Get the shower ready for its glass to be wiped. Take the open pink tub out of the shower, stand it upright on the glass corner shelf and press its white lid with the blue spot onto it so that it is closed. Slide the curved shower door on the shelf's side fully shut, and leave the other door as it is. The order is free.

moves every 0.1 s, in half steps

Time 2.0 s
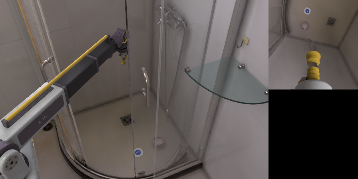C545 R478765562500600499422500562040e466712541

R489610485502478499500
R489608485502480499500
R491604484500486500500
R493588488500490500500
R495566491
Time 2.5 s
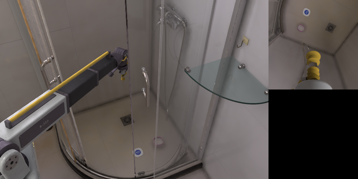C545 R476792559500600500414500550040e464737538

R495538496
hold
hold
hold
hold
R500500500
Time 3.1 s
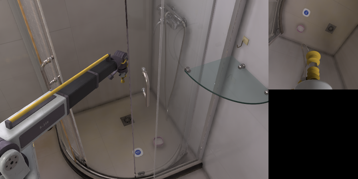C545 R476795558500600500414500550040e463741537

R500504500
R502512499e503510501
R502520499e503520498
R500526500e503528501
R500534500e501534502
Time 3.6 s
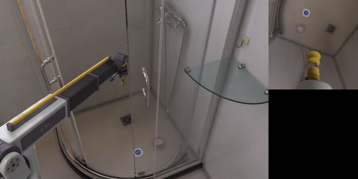C545 R476801558500600500414500550040e463745537

R500542500e501542502
R500546500e501546502
R500552500e501552502
R500556500e501556502
R500552500e501552502
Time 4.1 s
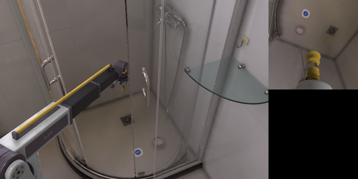C545 R476813558500600500414500550040e463759537

R500548500e500548500
R500544500e500546500
R500544500e500544500
R500544500e500544500
R500542500e502542499
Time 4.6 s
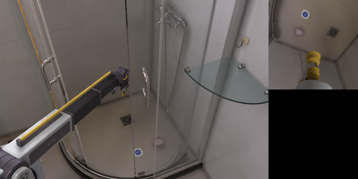C545 R476827558500600500414500550040e463771537

R500536500e502536499
R499534498e502534499
R500540500e500540500
R500538500e501538502
R500536500e501536502
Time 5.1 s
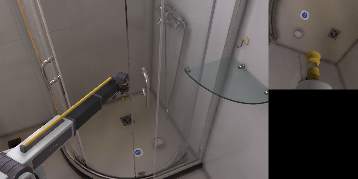C545 R476837558500600500414500550040e463782537

R500540500e500542500
R500542500e503544501
R500548500e503548501
R500546500e503546501
R500544500e503546501
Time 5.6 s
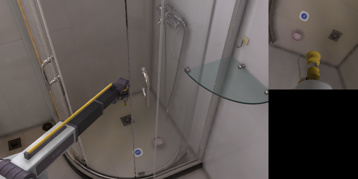C545 R476849558500600500414500550040e463794537

R500544500e502544499
R500538500e503538501
R500538500e502540499
R500544500e502544499
R500540500e502540499
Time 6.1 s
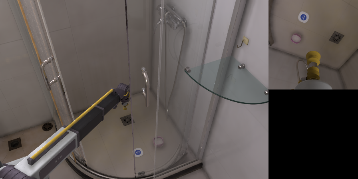C545 R476861558500600500414500550040e463805537

R500536500e502536499
R499534498e502534499
R500538500e502538499
R500538500e503538501
R500534500e501536502
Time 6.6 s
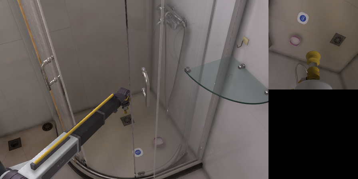C545 R476871558500600500414500550040e463816537

R500528500e500530500
R500520500
R500512500
Re502506499
hold
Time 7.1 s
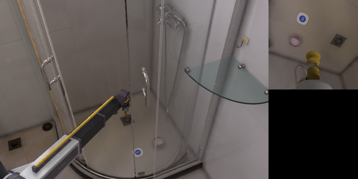C545 R476875558500600500414500550040e463820537

hold
hold
hold
R500504500
R500508500e502508499
R500516500e502516499
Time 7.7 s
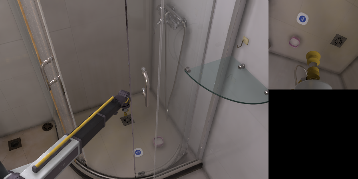C545 R476876558500600500414500550040e463821537

R500524500e500526500
R500530500e502530499
R500536500e502536499
R500544500e503544501
R500554500e503552501
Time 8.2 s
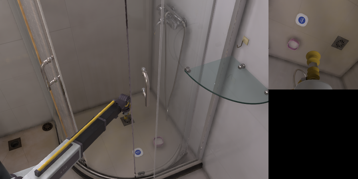C545 R476886558500600500414500550040e463830537

R500548500e500548500
R500540500e500540500
R500538500e500540500
R500542500e502542499
R500540500e502540499
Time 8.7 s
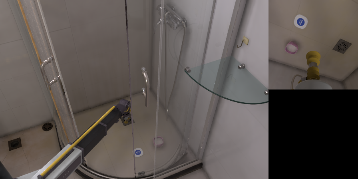C545 R476897558500600500414500550040e463843537

R500536500e502536499
R500534500e502534499
R500530500e502532499
R500536500e500538500
R500542500e500544500
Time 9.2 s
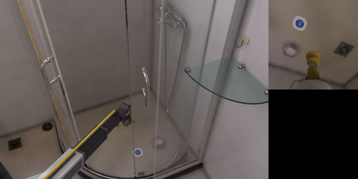C545 R476908558500600500414500550040e463852537

R500546500e502546499
R500542500e502542499
R500536500e502536499
R500530500e502532499
R500538500e500538500
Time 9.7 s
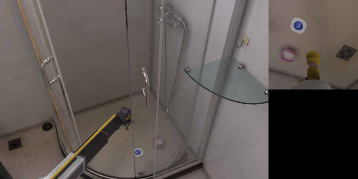C545 R476917558500600500414500550040e463863537

R500540500e500540500
R500536500e500536500
R500532500e500534500
R500538500e502540499
R499544498e502544499
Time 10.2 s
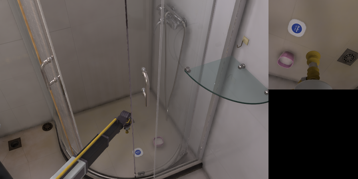C545 R476929558500600500414500550040e463873537

R500544500e502544499
R500540500e503540501
R500542500e501542502
R500546500e501546502
R500546500e501546502
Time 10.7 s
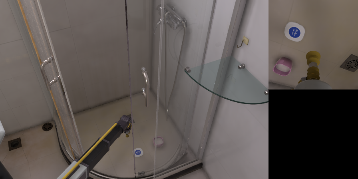C545 R476941558500600500414500550040e463885537

R500544500e503546501
R500544500e503544501
R500542500e503542501
R500536500e501538502
R500528500e500530500
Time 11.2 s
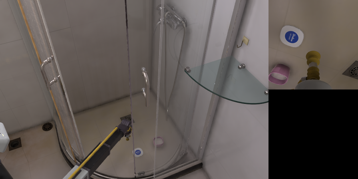C545 R476952558500600500414500550040e463897537

R500520500
R500512500
hold
hold
hold
R515512494
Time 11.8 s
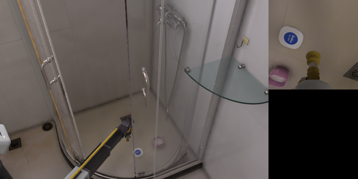C545 R476954558500600500414500550040e463900537

R531526487
R550540478
R561552474
R563568473
R554578478
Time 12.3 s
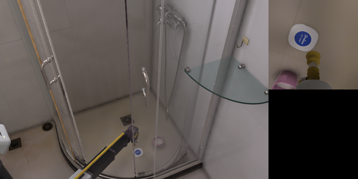C545 R489966553500600500414500550040e475911533

R539582484
R523578491500500500460
R509562495
R502540499
R500528500
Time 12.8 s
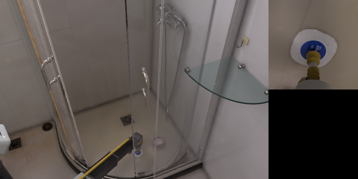C545 R495984551500600500414500550000e481927531

R500520500
R500512500
hold
hold
R503482501
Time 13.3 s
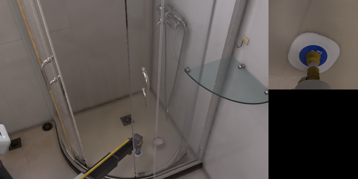C545 R495986551500600500414500550000e481929532

R506460503
R515436505500502500500
R524420509500504500500
R537412516500508500500
R550416522500510500500
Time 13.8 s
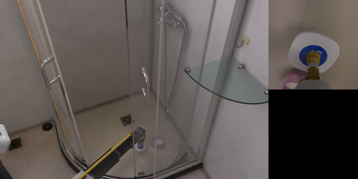C545 R502967553500600500416500554000e486914533

R564432528500510500500
R578448531500510500500
R587466535500510500500
R590480540500510500500
R591490538500510500500
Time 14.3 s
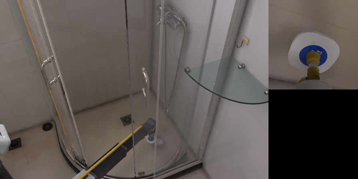C545 R524956563500600500421500562000e506903543

R584494534500508500500
R565496529
R546498520500502500500
R523498508
hold
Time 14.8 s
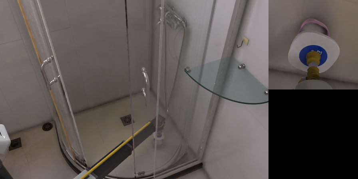C545 R537955569500600500423500564000e521902550

R500500500
hold
R500504500
R500518500
R500536500
R500554500
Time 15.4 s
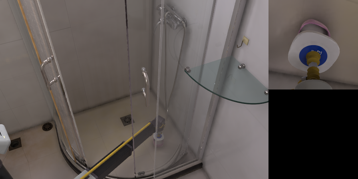C545 R537959569500600500423500564000e521906550

R500562500
R500554500
R500536500
R500524500
R500518500
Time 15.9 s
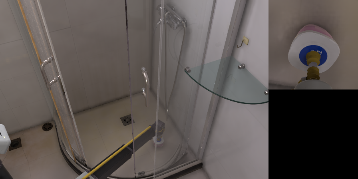C545 R537971569500600500423500564000e521917550

R500516500
R500516500
R500514500
R500522500
R500528500
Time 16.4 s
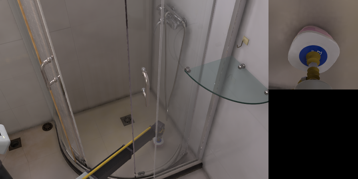C545 R537974569500600500423500564000e521919550

R500530500
R500528500
hold
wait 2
R500518500
R500514500
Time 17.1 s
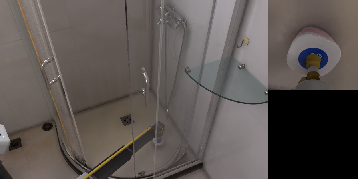C545 R537975569500600500423500564000e521921550

R500506500e501500502
R500496500e501490502
R500482500e498482501
R500468500e500468500
R500462500e500462500
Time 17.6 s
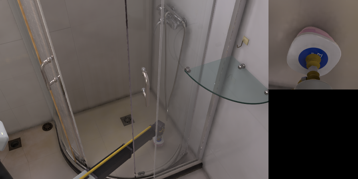C545 R537971569500600500423500564000e521917551

R500454500e498456501
R500450500e500450500
R500442500e500444500
R500450500e497452499
R500454500e500454500
